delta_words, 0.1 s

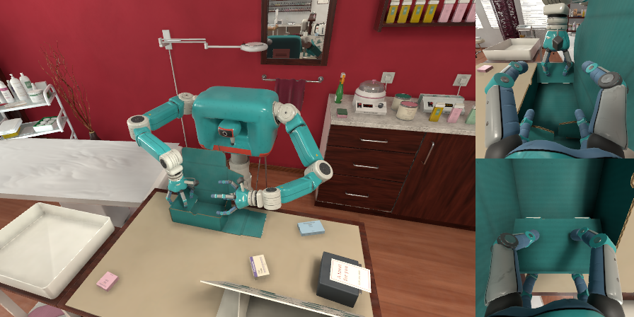R -274 745 799, 5 100 -1, -87 4 -49, 67, tips 0 -40 123, 40 0 123, 0 40 124, -40 0 123. L -98 684 743, -95 17 26, 7 -69 72, 107, tips 0 60 123, 59 0 124, 0 -61 124, -61 0 124. Base. Camera 817, -2 56 83, 100 4 0

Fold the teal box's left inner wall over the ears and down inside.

R left 5 down 21 tipaway 1 tipleft 2 close 1t500500500i500500500m500499500r500500500 L right 1 down 12 tipaway 1 open 14t500500500i500500500m500486495r492500498 B500500500
